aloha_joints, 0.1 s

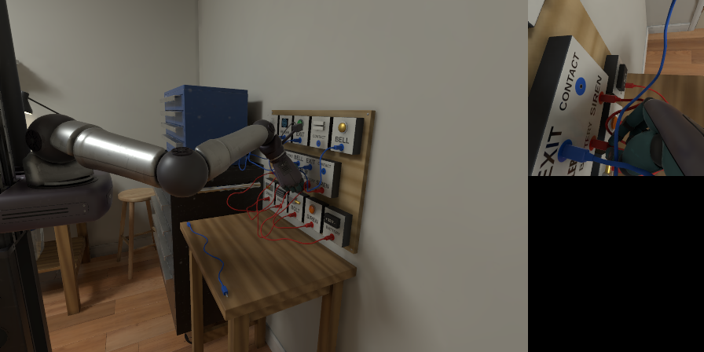R joints 47 98 102 84 54 -79 -28, 733 -66 225, 69 42 -59, -1 -81 -58, 0, tips 14 38 124, 16 55 126, 6 44 72, -10 41 63, -21 40 57. Torso joints 729. Base. Camera 200 -785 456, 46 86 -23, 89 -46 4
[0.812, 1.704, 1.783, 1.459, 0.939, -1.378, -0.482, 0.00, 0.014, 0.038, 0.124, 0.016, 0.055, 0.126, 0.006, 0.044, 0.072, -0.010, 0.041, 0.063, -0.021, 0.040, 0.057, 0.729, 0.000, 0.000, 0.000]

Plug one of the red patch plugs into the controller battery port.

[0.849, 1.695, 1.780, 1.541, 0.934, -1.418, -0.431, 0.11, 0.015, 0.029, 0.125, 0.015, 0.066, 0.125, 0.006, 0.044, 0.074, -0.010, 0.041, 0.065, -0.021, 0.039, 0.059, 0.729, 0.000, 0.000, 0.001]
